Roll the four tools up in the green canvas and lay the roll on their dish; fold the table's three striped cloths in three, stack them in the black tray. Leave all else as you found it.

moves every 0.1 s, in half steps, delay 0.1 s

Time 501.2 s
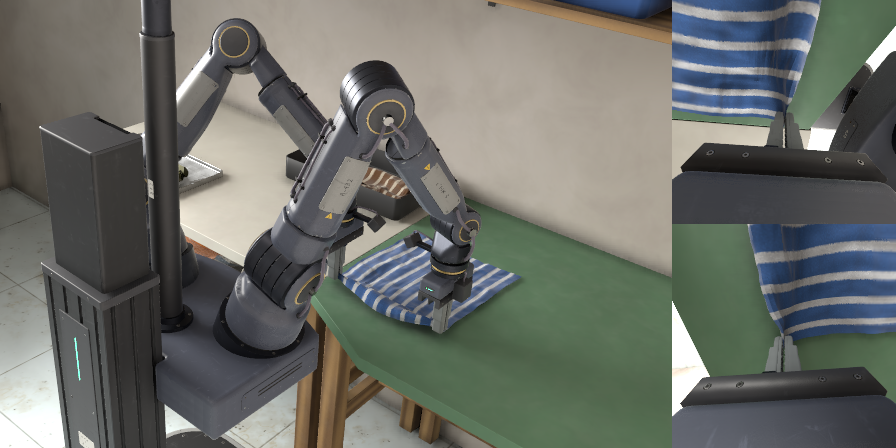C529 R565724560501600502563498577002e523603534 L515724601501600501437501422003e462618633

hold
hold
R497492499 L497492499
R497484497 L497484497
R495474498498500501500 L496476495
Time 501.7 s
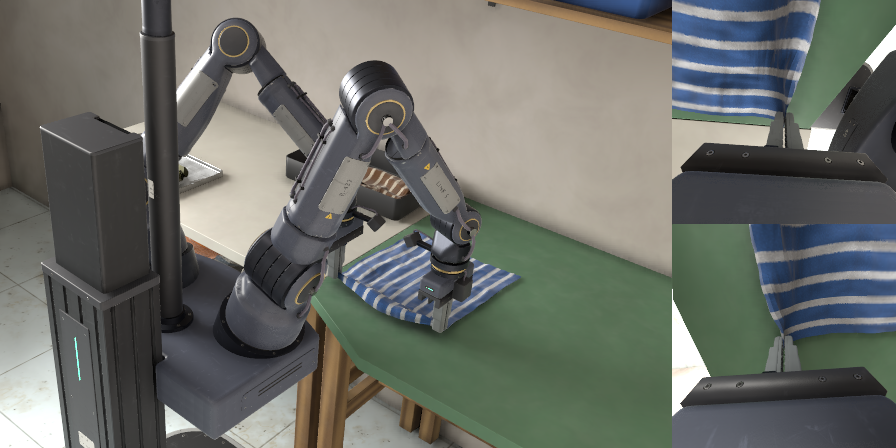C529 R565723560501600502563498577002e523603534 L515723601501600501437501422003e462617634

R495470498 L494470496
R497464497496500501500 L495464498
R497462497 L497462497499500503500
R497460499496500501500 L497462497497500503500
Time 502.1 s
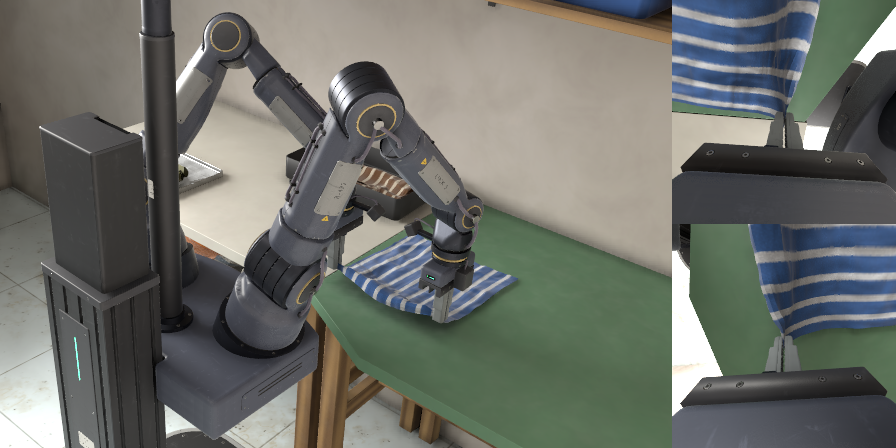C529 R564717560500600500563500577002e519602529 L515717600501600501437501423003e459615633

R497462499497500503500 L497462499497500503500
R498464501497500503500 L497464499497500503500
R498468501497500503500 L497468499496500501500
R498472501496500501500 L498472501496500501500
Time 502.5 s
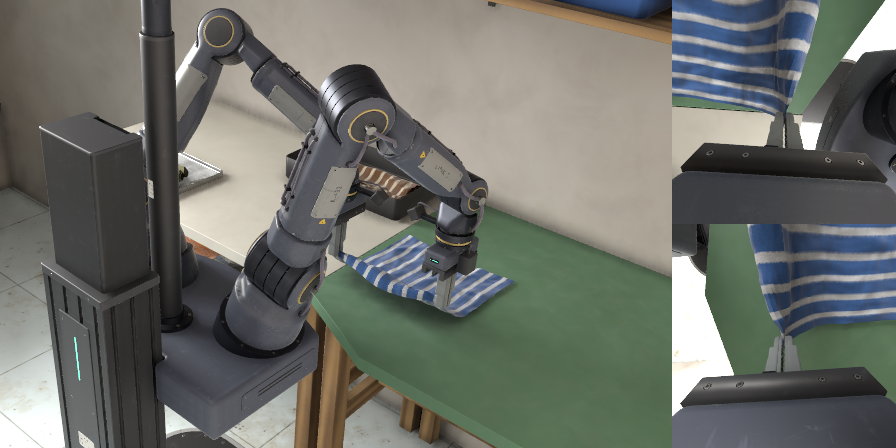C529 R564709560498600498563503577002e515602525 L515709600498600498437497422003e456613634

R497476499496500501500 L498476501496500501500
R497482499 L498484501
R498488501498500501500 L496488501
R498494501
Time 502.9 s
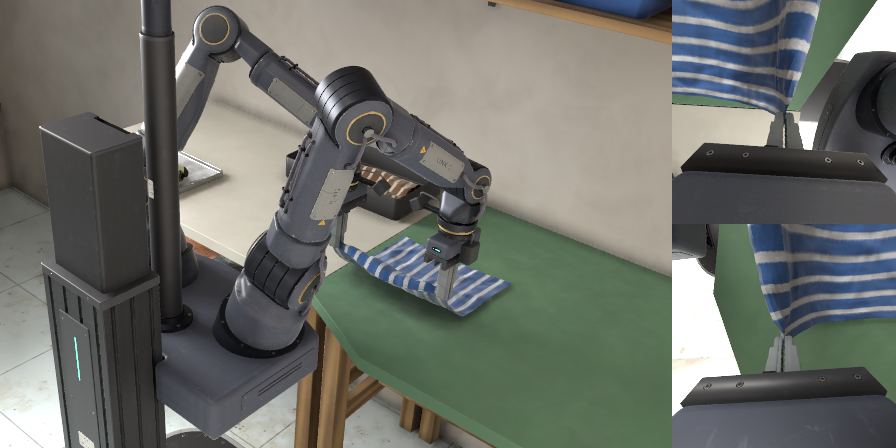C529 R564705560497600496563505577002e514602523 L515705600497600496437495423003e454613635

hold
hold
hold
R500500504497500503500 L501502504497500503500
R504504511495500504500 L506506510494500507500
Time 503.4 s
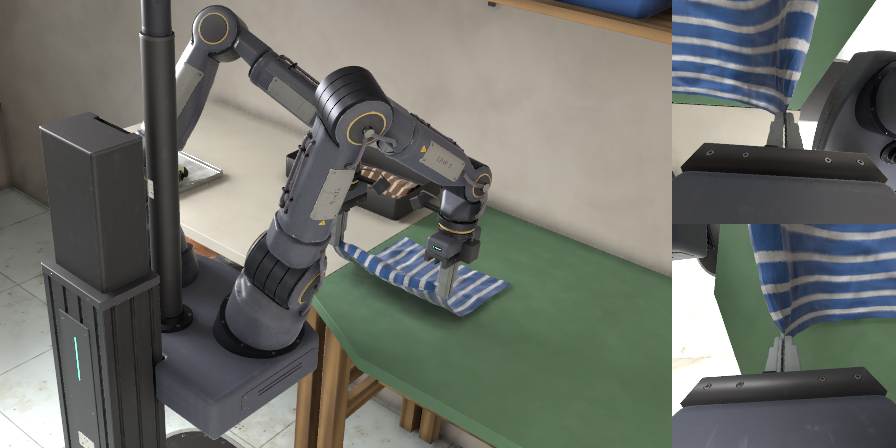C529 R564704560497600496563505577002e514602523 L515704600497600496437495423003e453612635

R511510517492500507500 L511510517490500508500
R514512518490500508500 L512512519490500508500
R515514522488500509500 L517514521488500509500
R516514524487500510500 L518516523487500510500
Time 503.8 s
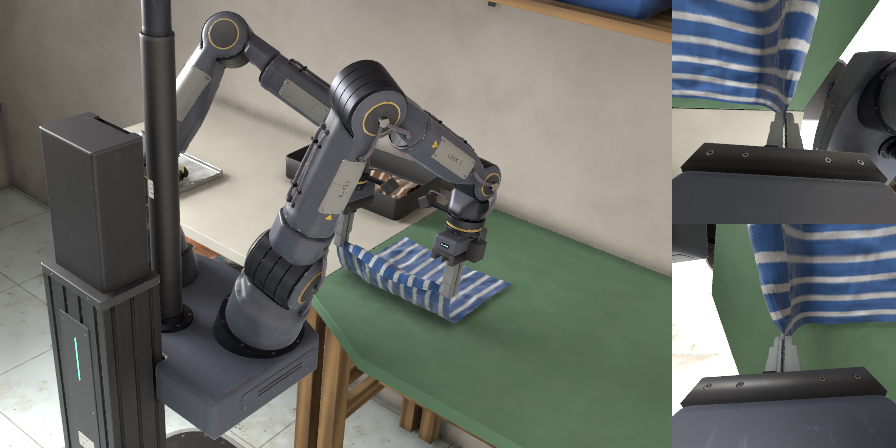C529 R567707563491599489563514577002e520602531 L518707604491599490437486423003e457616638

R517516526486500512500 L519518525485500510500
R516518524486500512500 L517518526486500512500
R518518523487500510500 L516518524486500512500
R516518524485500510500 L516518524485500510500
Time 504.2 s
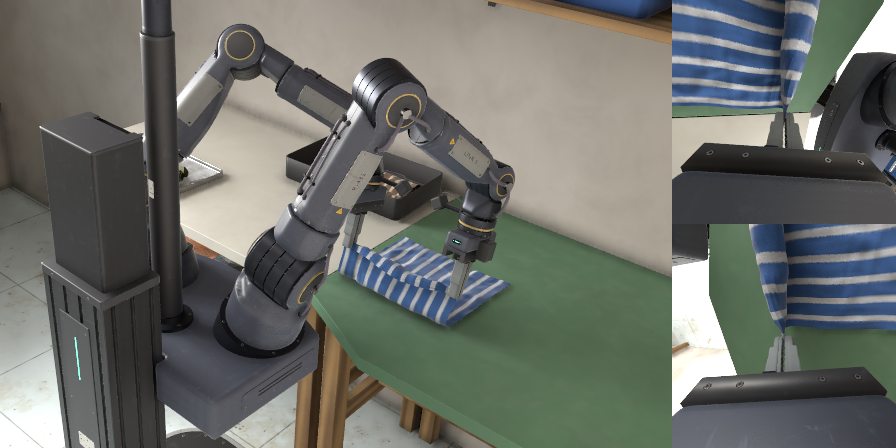C529 R571711569482596479561527575002e528605545 L522711609482596479439473426003e463624644

R516518524486500512500 L516520524485500510500
R516520524486500512500 L518520523486500512500
R517522521486500512500 L517522521487500512500
R514522520487500510500 L515524522487500510500
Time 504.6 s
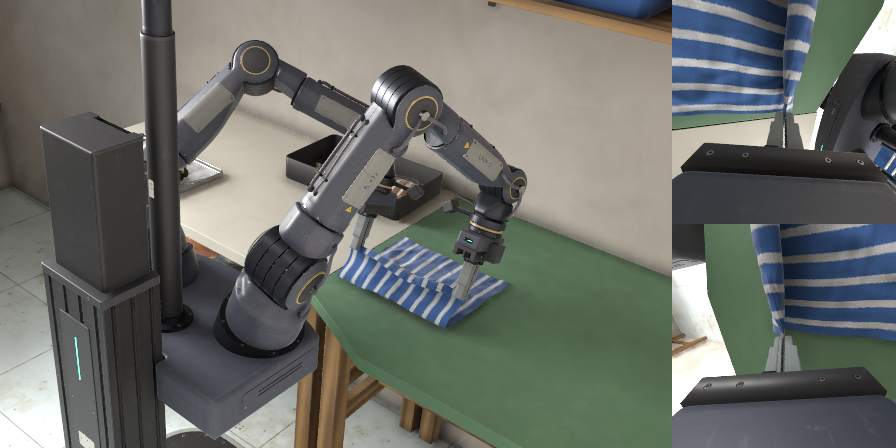C529 R575715574474592469558540571002e536612558 L526715614474591469442459429003e469633648

R514524520487500510500 L513524521487500510500
R513524521487500510500e529546555 L512524519487500510500
R514524518487500510500 L513524516489500511500
R510520515490500508500 L511522517490500508500
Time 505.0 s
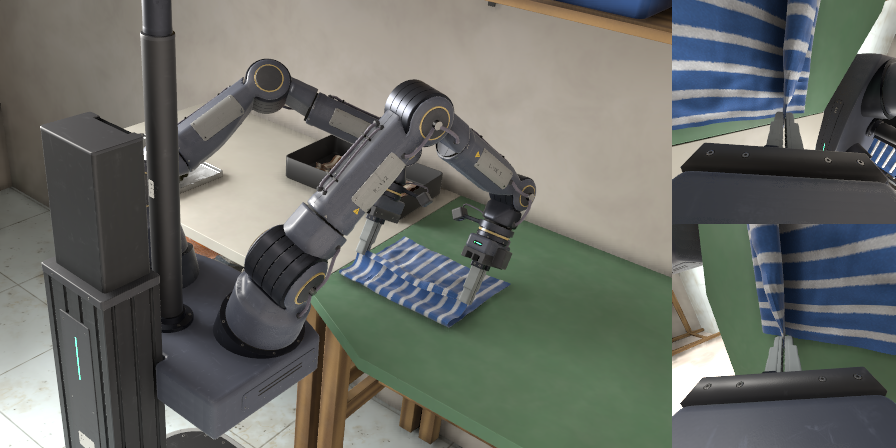C529 R579721578467586460554552566002e544621569 L530721618467586460446448434003e475643651

R509518512492500507500 L507518512491500506500
R506514509493500505500 L506516510493498505500
R503510507 L505510507495500504500
R502506506496500501500 L502506506
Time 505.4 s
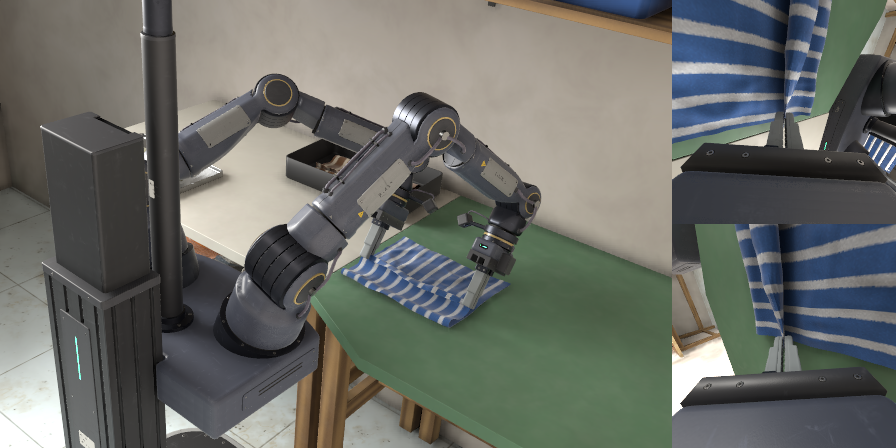C529 R581724581463582455552558563002e548628576 L532725621463581455449442437003e479651652

L499502503
hold
L497500499
hold
hold
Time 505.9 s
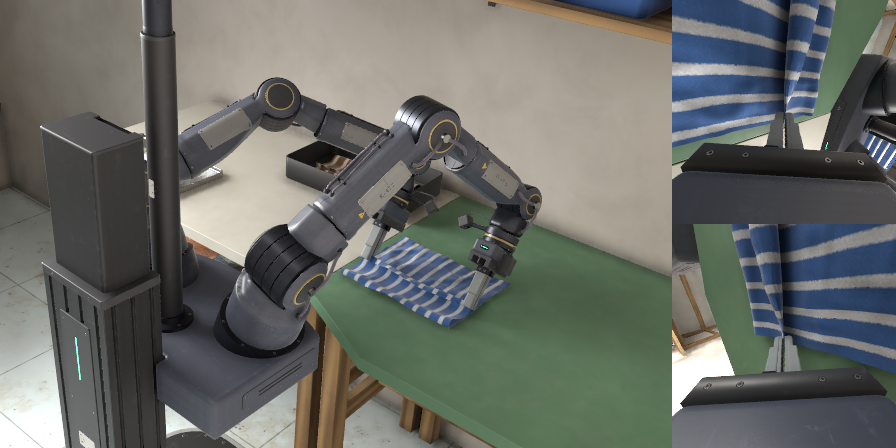C529 R581725581463581455551559562002e549630577 L532725621463581455449441437003e480653652

R501500502497498503500 L499498503497500503500
R501500504495498504500 L501498504493498505500
R501502504495500504500 L501500504493498505500
R501500504495500504514 L499500503495500504513
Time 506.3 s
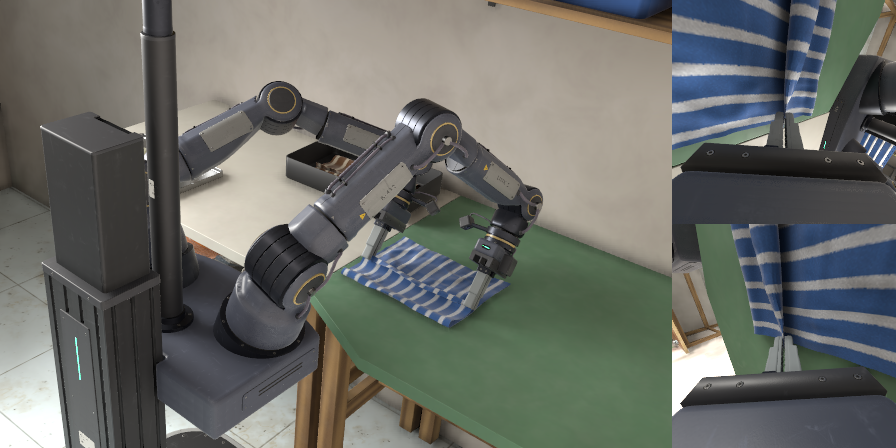C529 R582725582461579453550561562002e549632578 L533725622461579452451438439003e480655651

L498500501
hold
hold
hold
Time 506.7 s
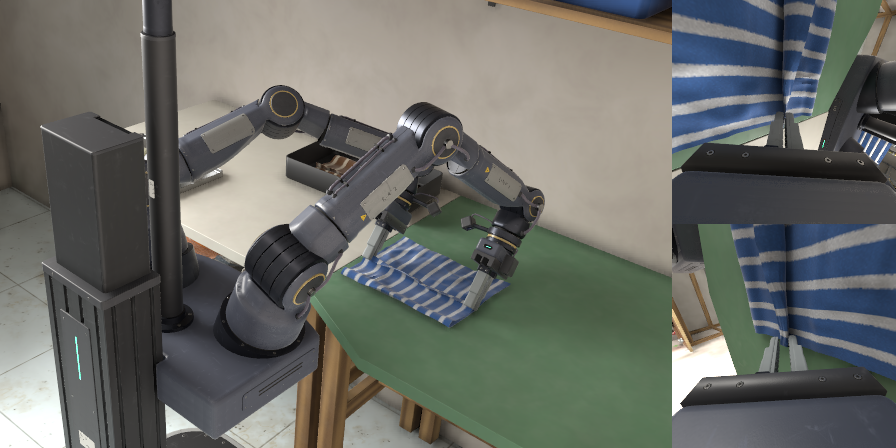C529 R582725582460577451548563560016e550634579 L533726622460577451452437440007e481657651

hold
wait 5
L498498501
R501498502501500497500 L499498503
R502498506505500496500 L503498507505500496500
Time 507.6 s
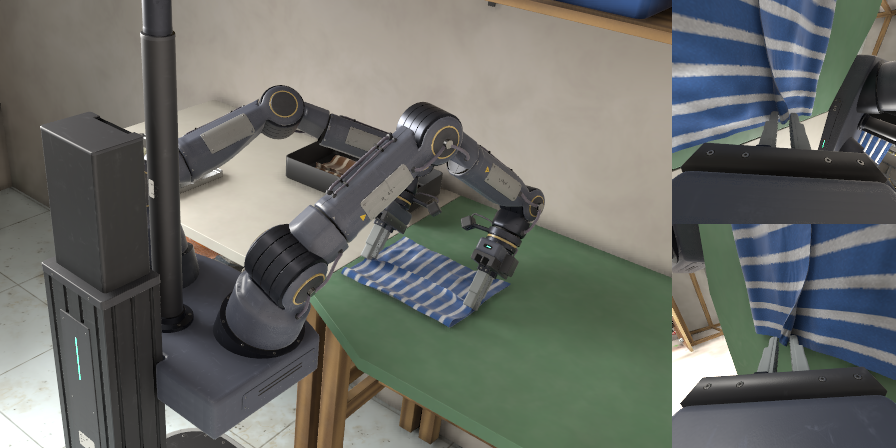C529 R582725582460577451548563560016e550634579 L533726622460577451451437440016e481657651

R506498510510500492500 L507498512510500492500
R510498515514500488500 L510498515514500488500
R514498520517500484500 L511498517518500486500
R515496522517500484500 L514496520517500484500
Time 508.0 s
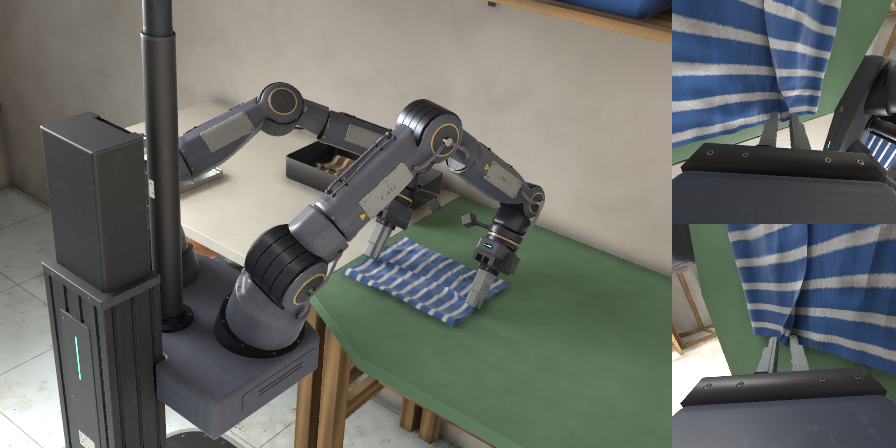C529 R584726584464582456552557564016e549632578 L535726625464582456448443436016e481654651

R517494526518500486504 L519494525517500484504
R521488530520500486500 L521490530519500484500
R523484530518500486500 L523484530518500486500
R514486518511500489500 L514486518512500491500
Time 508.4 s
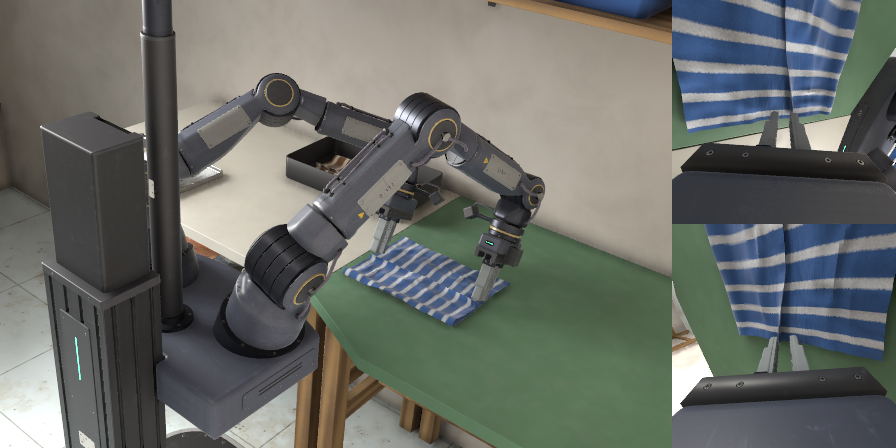C529 R588725590473591468557542571018e548628575 L539725630473591467443458430016e479649650

hold
L496500501
R497498499
hold
hold
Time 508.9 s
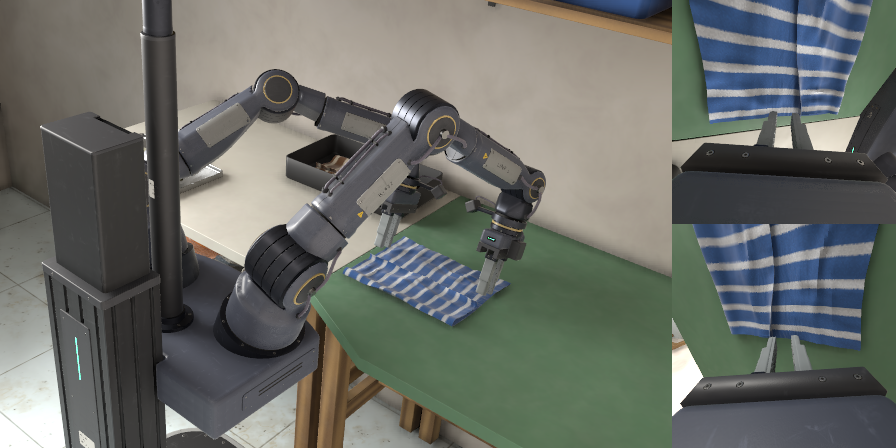C529 R590723592478593472559536573020e547626573 L541723632477593472441464428020e479647649

R506492510505500496503 L506492510505500496503
R517484521512500491507 L514486520512500491508
R525480531516502487500 L523482530516500485500
R533482539520502486504 L528482538519500484504
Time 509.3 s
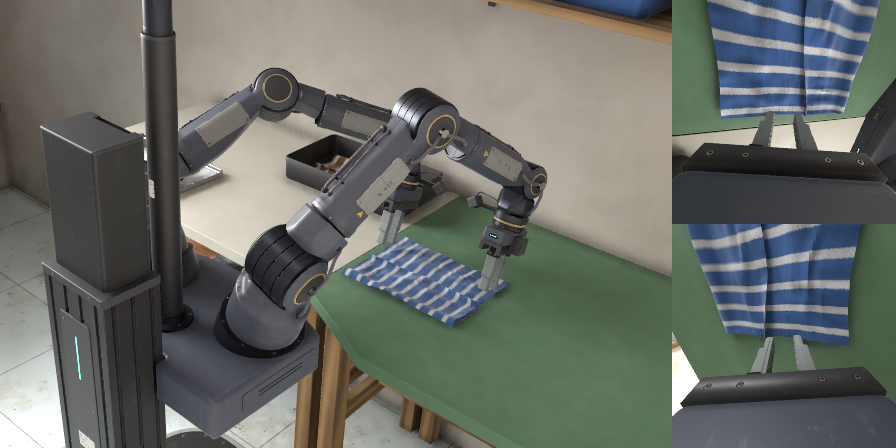C529 R593721595481595477560530574027e547625573 L543722635481595477440470426028e479646648

R537486543521500483500 L532486543521500483500
R537492543521500483500e498500501 L533492540523502482500
R530496537519500484500 L528496536519500484500
R523498532516500487500 L523498532516500485500
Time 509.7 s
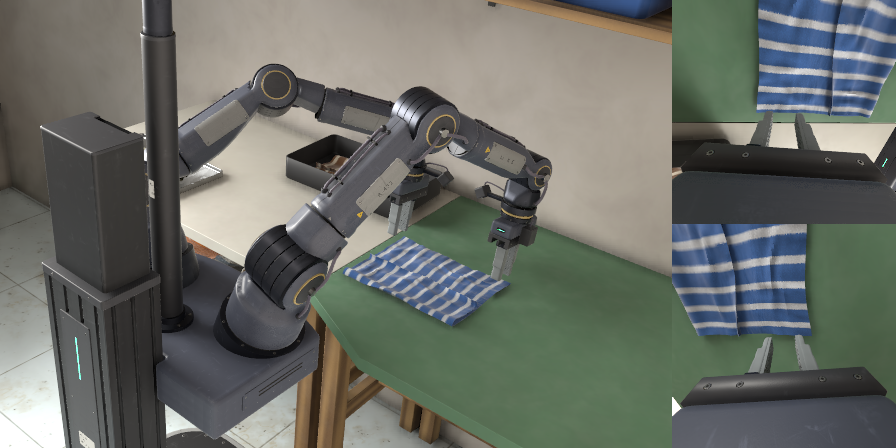C529 R601719604493599492563511577031e546624571 L550719644493599492437489423032e478643646

R517498521512500491500 L516500524511500489500
R512500514509500494500 L510500513509500494500
L505498507
R501498502501500497500 L501498502
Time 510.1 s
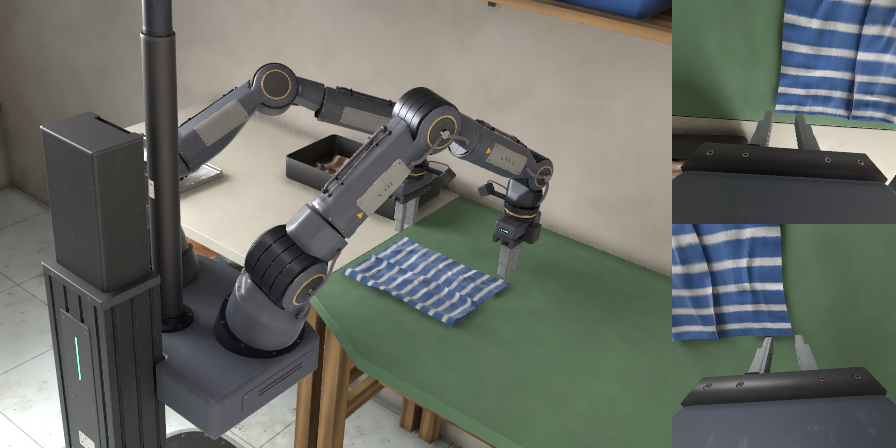C529 R605720608498600499563502577031e547624571 L554720648499600499437499423032e478642645

L496498501499500498500
hold
hold
R496506500500496500500 L499508498500502500500
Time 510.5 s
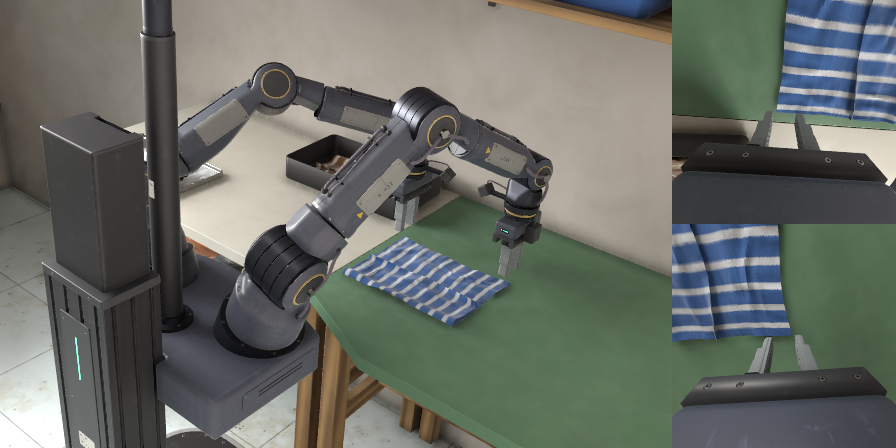C529 R605719608499600499563501577031e547624571 L554719648500600499437499422032e478642645

R494514500500490500500 L499516498500504500500
R494520502500488500500 L499520498500506500500
R496520501500488500500 L497520499500508500500
R497520499500490500500 L497520499
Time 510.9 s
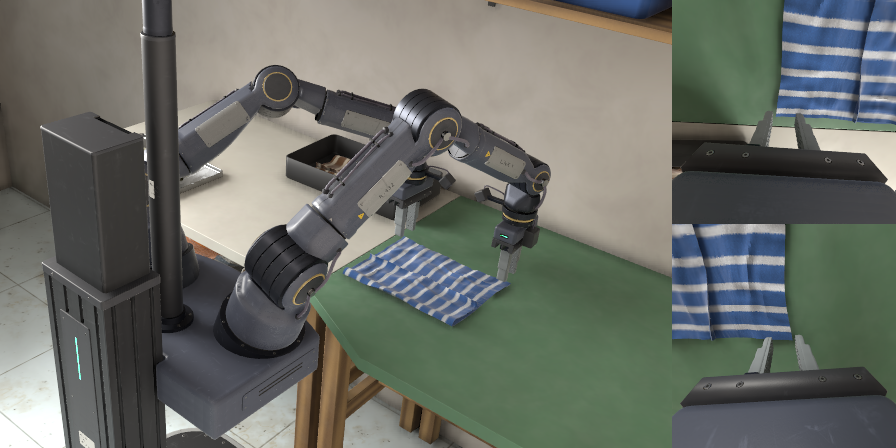C529 R605723609499600499558501581031e547625571 L554723648499600499434499425032e479643645

R497520499 L497520499
R498516501499498498500 L497516499
R496510501 L496512501
R496504500
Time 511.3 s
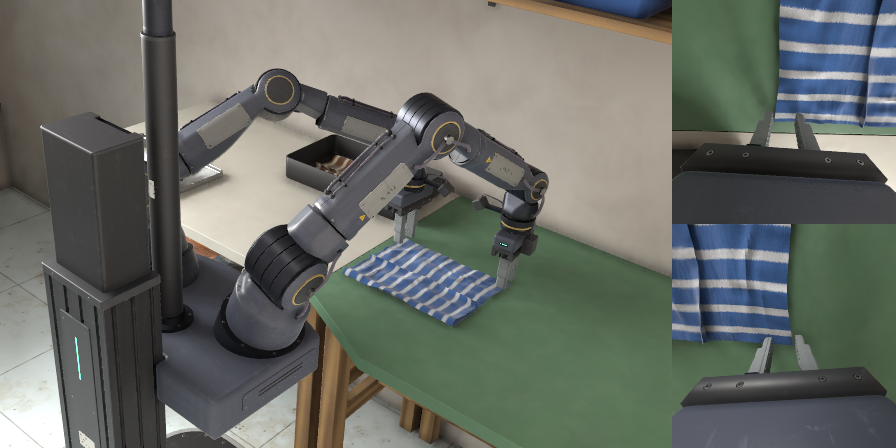C529 R605727609499600499555501584031e549627572 L554727648499600499433499426032e479645646

R497500499
L497498499
hold
hold
R498502501 L498502501500502500500
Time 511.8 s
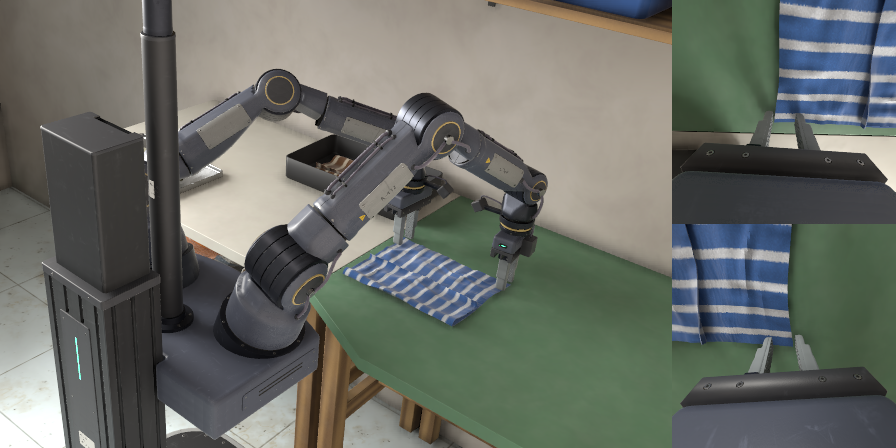C529 R604728608499600499555501584031e549627572 L554728648499600499433499426032e480646646

R498506501 L498506501
R498508501 L498510501
R497506499 L498508501
R497508499 L497510499
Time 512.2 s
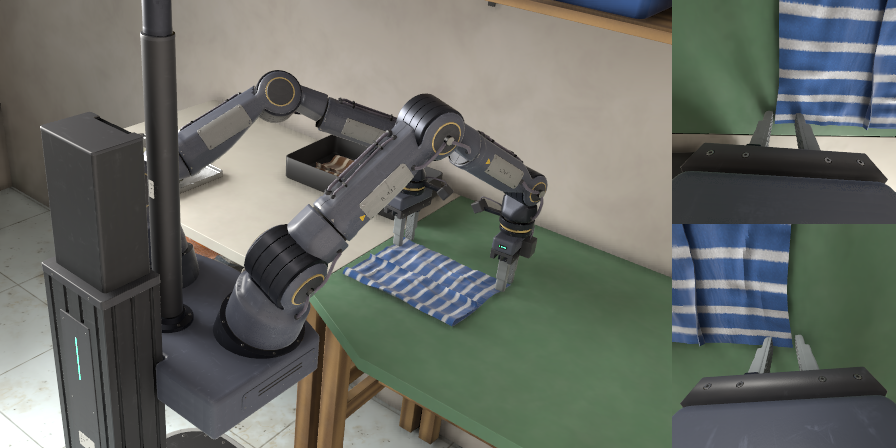C529 R605728609500600499555501584032e549628572 L554729648499600499432499426032e480646646

R497508499499500503497 L497510499500500500496
hold
R497508499500500500492 L498510501500500500492
L498508501
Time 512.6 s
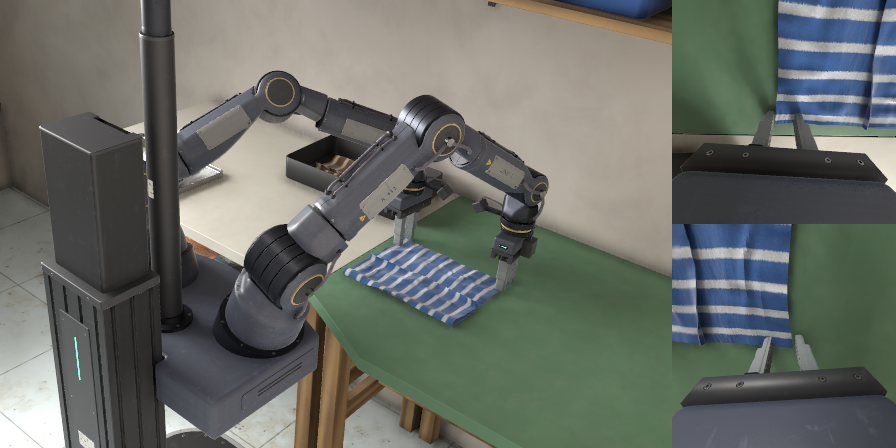C529 R604729609498600498555502584030e550629573 L554729648499600498432498426024e480647646

R500506500
hold
R498506501502500499496 L498508501502500499496
L498506501
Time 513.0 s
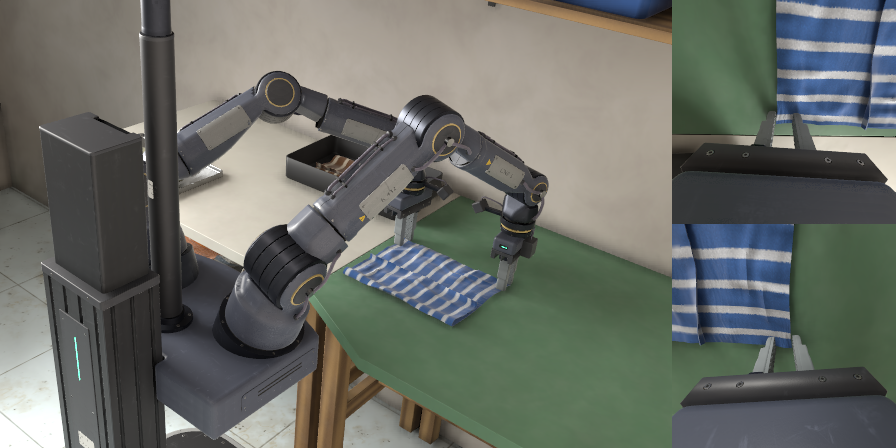C529 R605728608498600498555502584020e550629573 L554729648499600498432498426022e480647646

R498506501500500500495 L498506501502500499494
hold
R498506501499500498496 L496508501500500500493
hold
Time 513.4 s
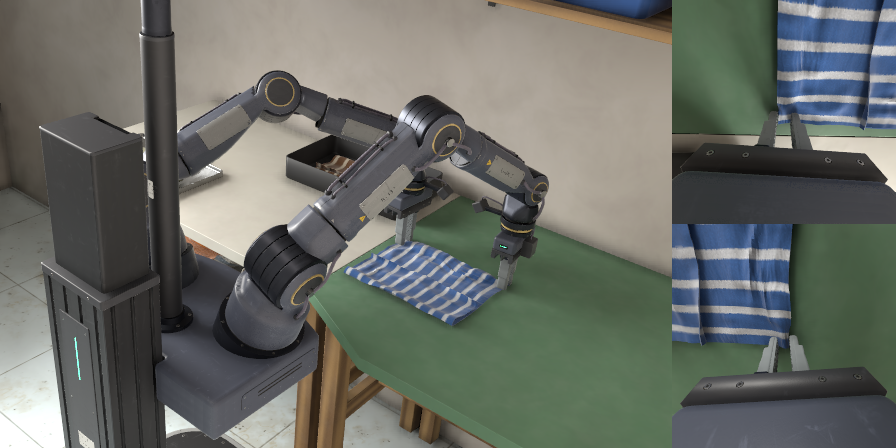C529 R605728609498600498555502584012e550629573 L555729648500600499432499426013e480646646

R497506499502500499494 L496508501501500502494
R497506499502500499494 L496508501503500501494
R499506498500500500495
hold
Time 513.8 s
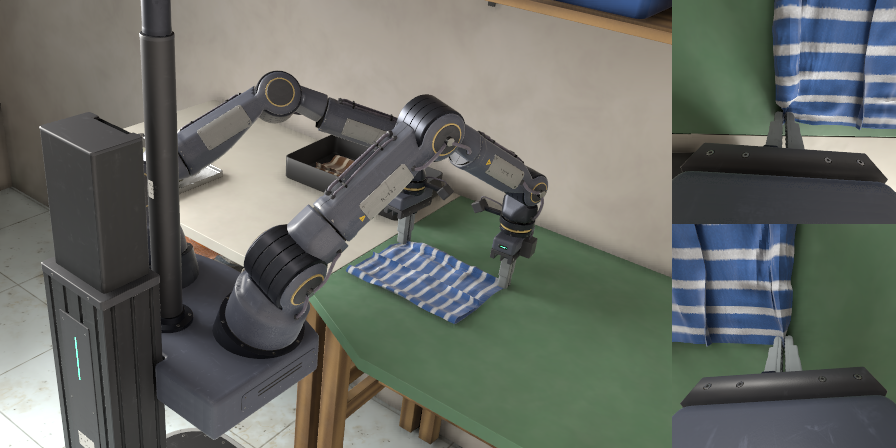C529 R604728609499600499555501584003e550628572 L555729648500600499433499426004e480647646

hold
hold
hold
hold
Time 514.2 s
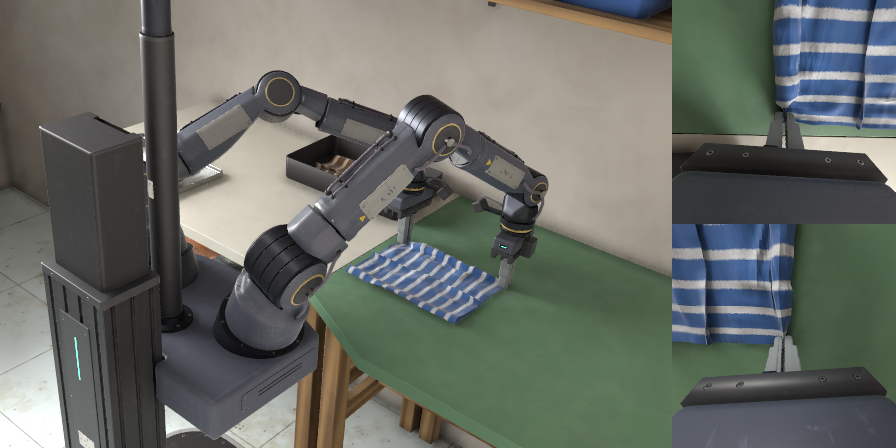C529 R604728609498600499555502584002e550628572 L555729648500600499433499426004e480646646

hold
hold
R499508498
hold
R499506498
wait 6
R499508498 L496510500
hold
R499506498 L496508501
hold
hold
hold
R499508498
hold
R499506498
hold
hold
hold
hold
R499508498
hold
R499506498
hold
L496510500
R499508498
L496508501
R499506498
hold
hold
hold
R499508498
hold
R499506498
hold
hold
hold
R499508498
hold
R499506498
L496510500
hold
R499508498 L496508501
hold
hold
hold
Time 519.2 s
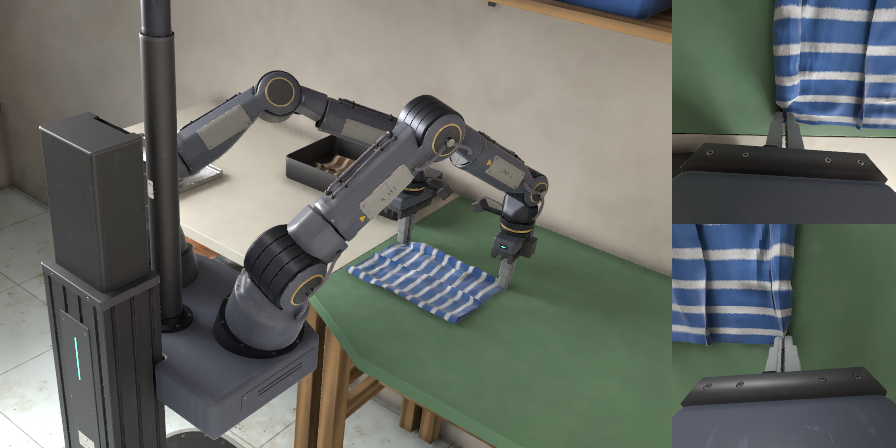C529 R604728609498600499555502584002e550628572 L555729648500600499433499426004e480646646

R499506498
hold
L496506500
hold
R499504498
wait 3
L496504501
hold
L496504501500500500495
R499502498
L496502500
R499498498 L496500500
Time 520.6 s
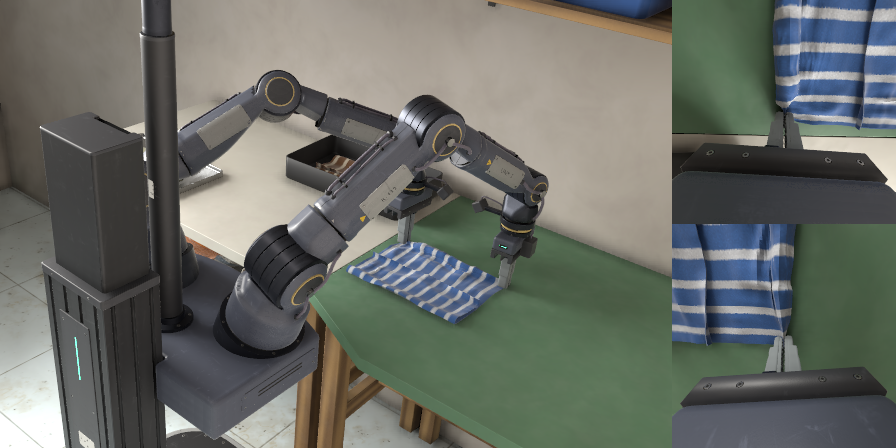C529 R604728609498600499555502584002e550628572 L555729648500600499433499426002e480646646

R499496498 L496496501
R499490498 L496492501
R499484498 L496486501
R499482498 L496482500
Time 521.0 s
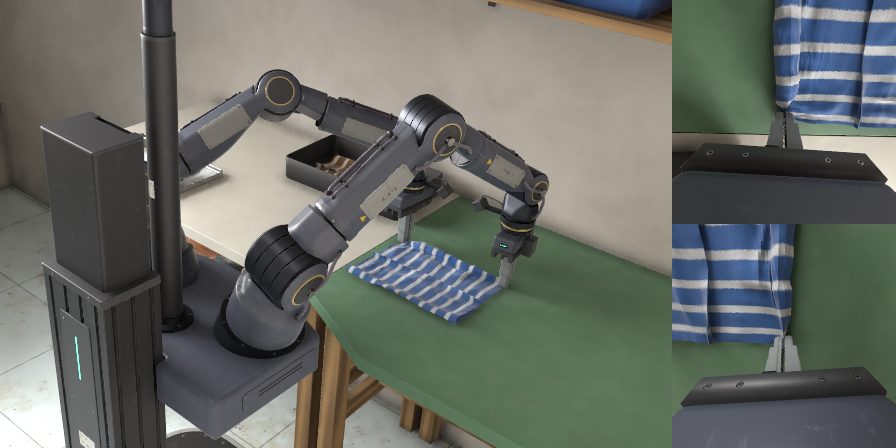C529 R604727609498600499555502584002e550628572 L555728648499600499433499426002e480646646

R499482498 L496482500
R499484498 L498486501
R499488498 L498490501
hold
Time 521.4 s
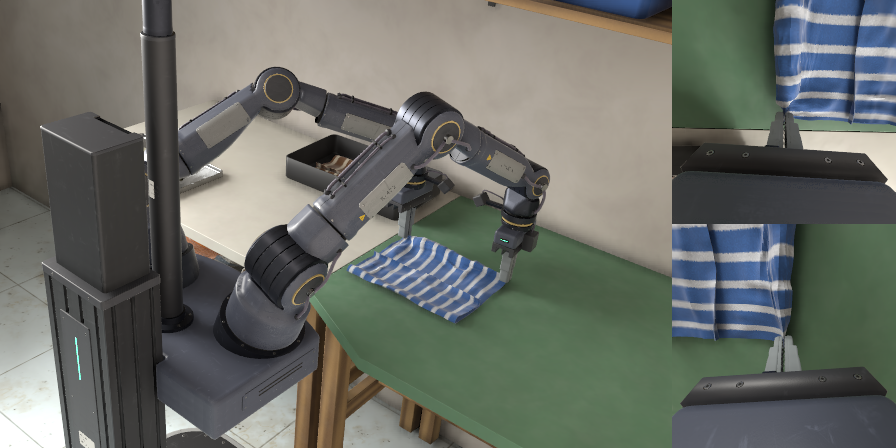C529 R604725609498600499555502584002e549627571 L555725648500600499433499426002e479644646

hold
hold
R497488499 L496490500
R497478497501502497500 L495480498
R494468496 L491470495502498499500
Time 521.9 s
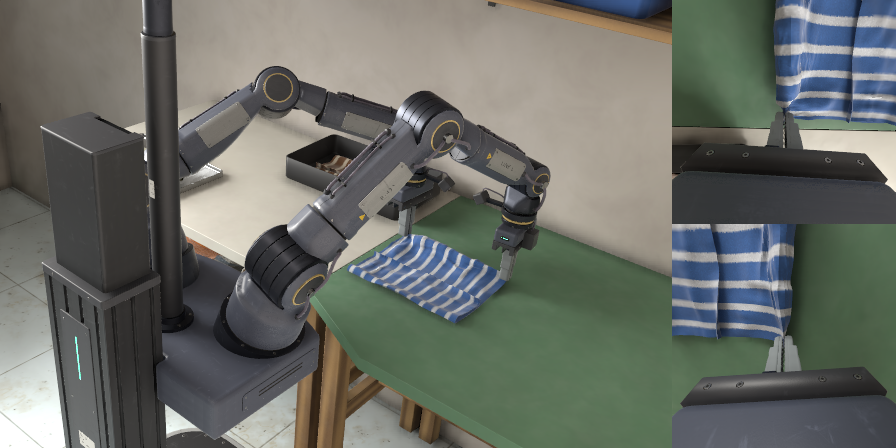C529 R604723608498600499555502584002e548626571 L555723648500600499433499426002e479644646

R490462491503502497500 L487464490
R483460485502504495500 L483460485504498499500
R479460480502506495500 L481460480504498499500
R475464476503504497500 L477464475503498497500
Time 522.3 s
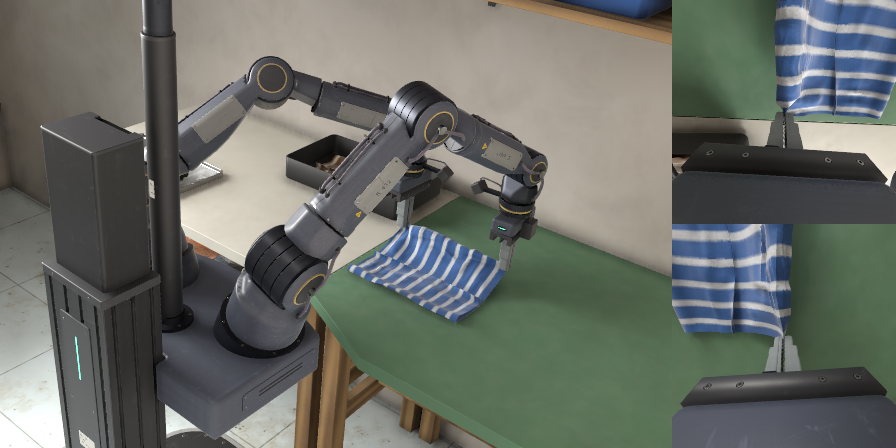C529 R602716606501600501557499582002e545621567 L552716646500600501434501425002e476639644

R473470470505504496500 L472470468505498496500
R470476467505502496500 L469476465505498496500
R468480463505502496500 L467482466505498496500
R468486463503502497500 L468486463
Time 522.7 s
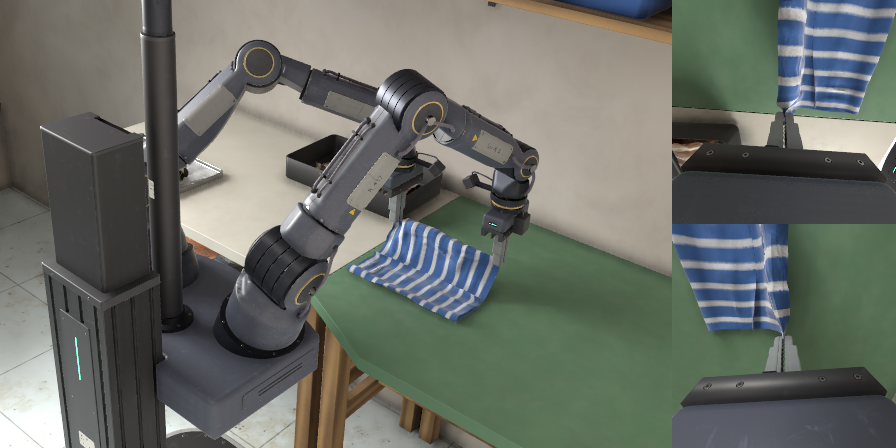C529 R596710600504600504559494581002e539614559 L547710639503600504435505424002e471630642

R468490463503504497500 L468490463503500497500
R468496463505504496500 L466496464505498496500
R468502463507502495500 L466502464507498495500
R468510463507502495500 L468510463507498495500
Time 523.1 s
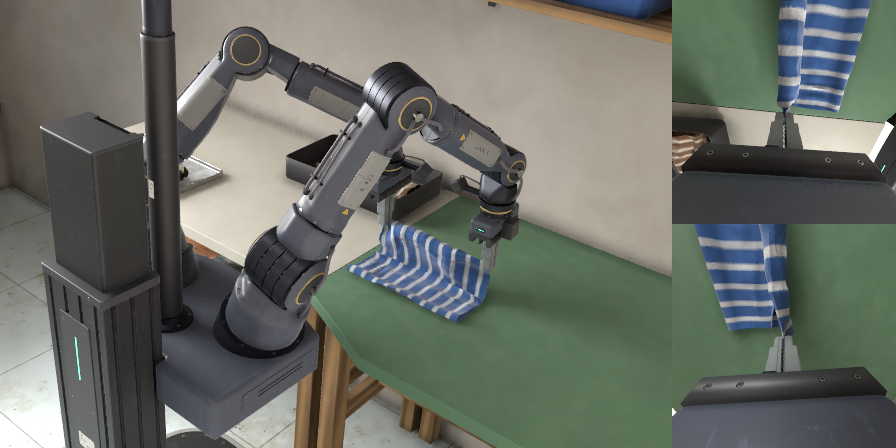C529 R590709592507599507560490579002e533608550 L540709632506600507436510424002e465623639

R469516465507502495500 L469516465507498495500
R470522469507502495500 L470522469506498493500
R473524470507500495500 L471526471506500493500
R475528471507500495500 L474528472507500495500
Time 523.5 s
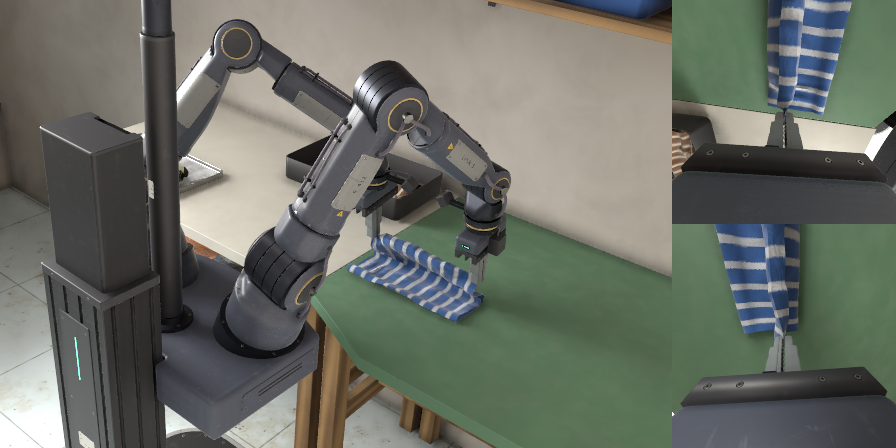C529 R584713585510599512561484578002e529606543 L534713624510599512438516423002e462618635

R478530472506500493500 L476530473507500495500
R480532476508500493500 L480532476509500494500
R484528481508500493500 L482530481507500495500
R488524486 L486526486505500496500
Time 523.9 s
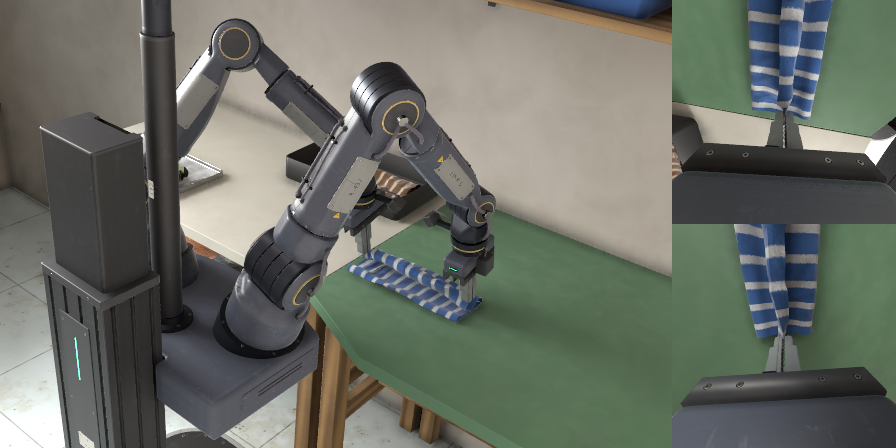C529 R580720580515597517560477577002e527605539 L530720619514597518438522425002e462616630

R489520489503500497500 L487520490503500497500
R493516492 L491516493
R494510496 L493510494502500499500
R497504499 L495506498502500499500
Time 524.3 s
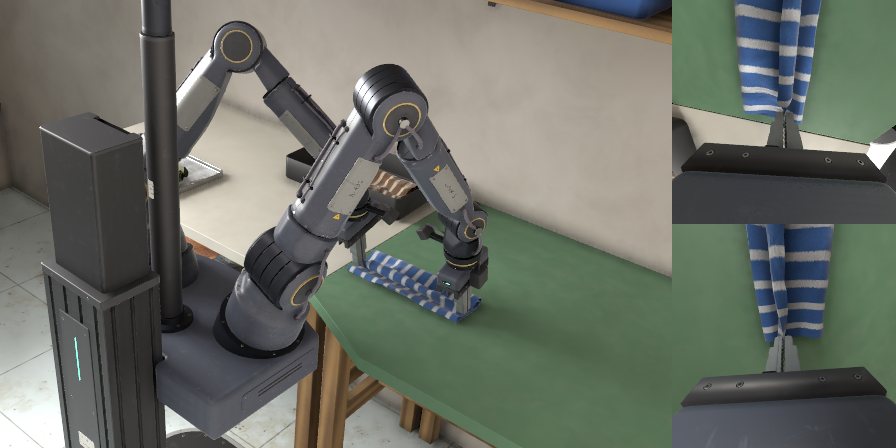C529 R578724578517597519559475576002e528606538 L528724617516597519439525425002e463616627

R497500499502500499500
hold
hold
R500500500500502500500 L501498502501500497500
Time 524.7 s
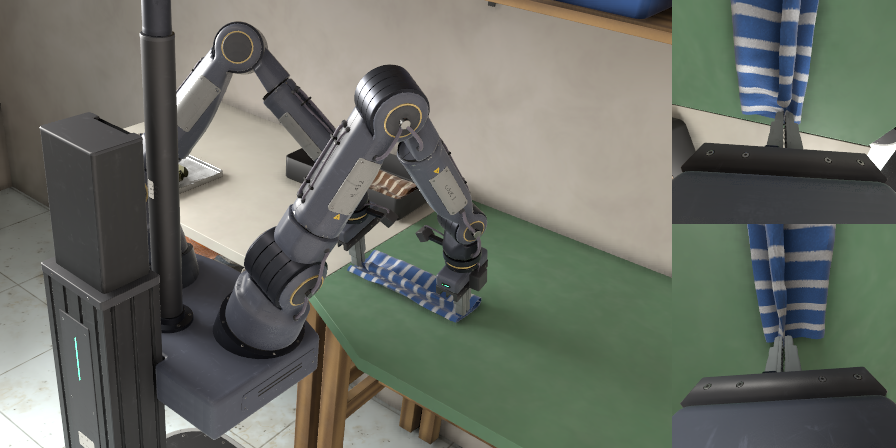C529 R578725578517597520559474576002e529606538 L528725617516597520439525425002e464616627

R501500502500502500514 L503500503501500497514
R501500502498502501500 L503500503500500500500
R498498501496500501500 L501498502497500503500
R496498501497500503500
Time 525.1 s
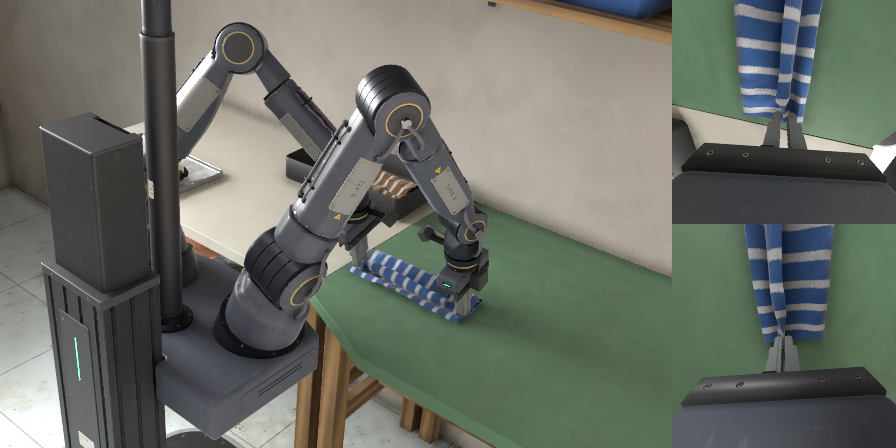C529 R578725578516597519560475576002e529606539 L529725617516597520439526425016e464616627

R496496501497500503520 L497496499496500501508
R494494500493500505500 L496496495493500505500
R490494497490500508508 L493494494490500508508
R489494494488500509500e499498520 L491496493488500509500
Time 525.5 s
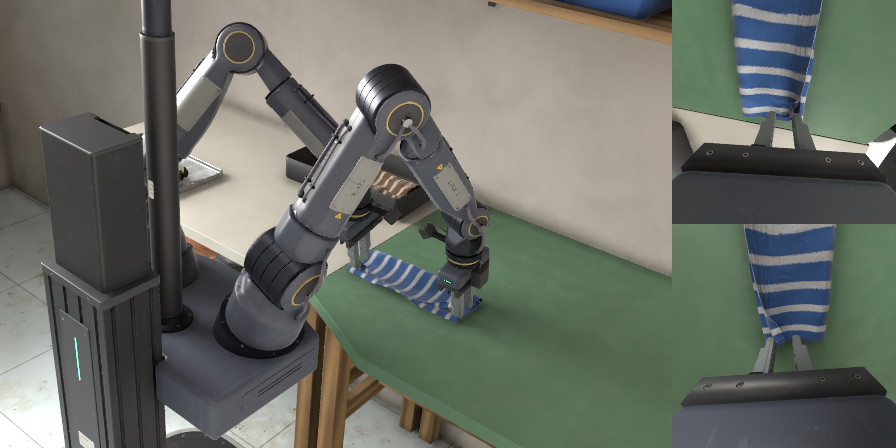C529 R578724578513598515561480577030e529606540 L529724617513598516438520424031e464617629

R488496492488500509500 L489496489488500509500
R488496492488500509500 L489496489488500509500
R490498491490500508500 L492498490490500508500
R493498492493500505500 L494500496493500505500
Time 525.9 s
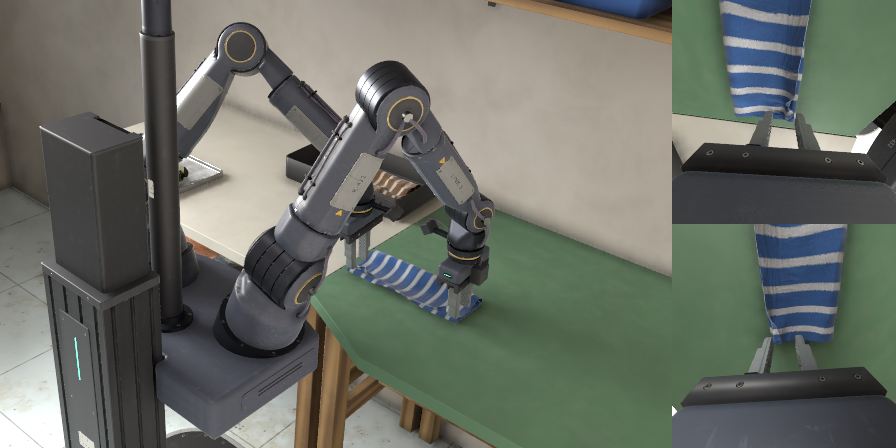C529 R576724576506600507562491578032e530606544 L527724615506600508437510423032e464619633

R494500496 L497500497
L497500499
L497500499
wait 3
R492498497500500500504
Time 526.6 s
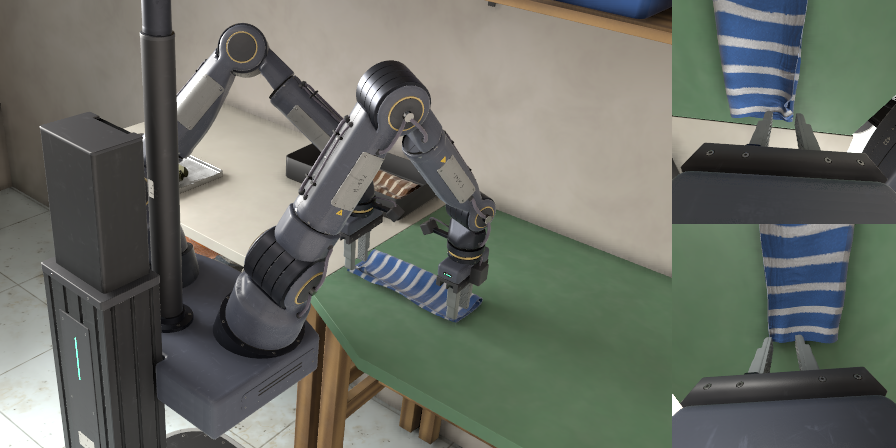C529 R575724576504600505562493578032e530606544 L527724614505600506437507423032e464620634

R490498496
L497500499
hold
R497498499
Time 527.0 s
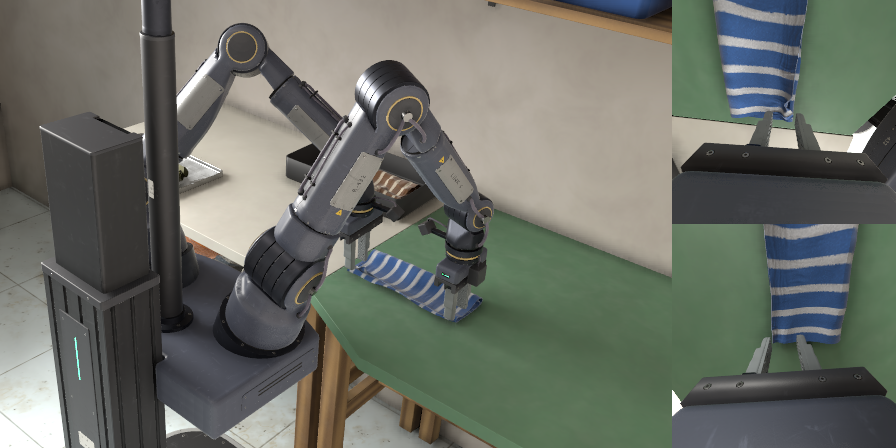C529 R574724575504600505562493578036e529606544 L527724614505600506437507423032e464620634

hold
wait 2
R497502499502498499500 L499502498500498500500
R497506499 L499504498
R497510499 L499508498
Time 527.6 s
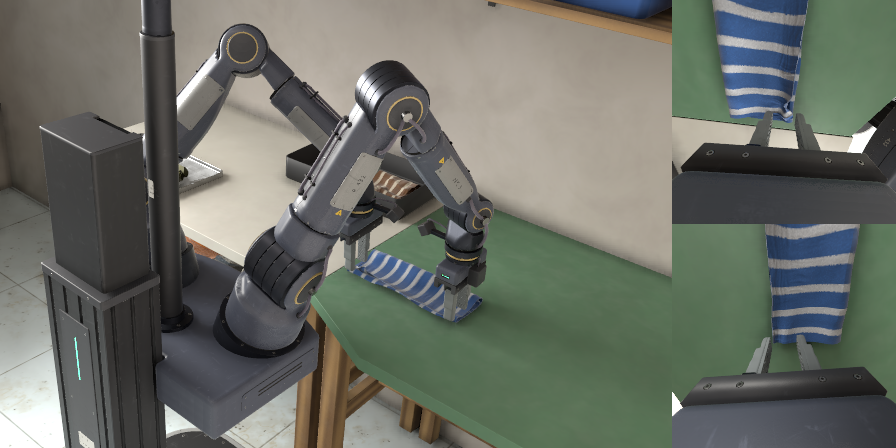C529 R574724575504600506561493579036e529606543 L527725614504600506438507422032e465620634

R498512501 L497512499
R498510501 L497512499
R498506501 L498506501
R497502499 L498502501
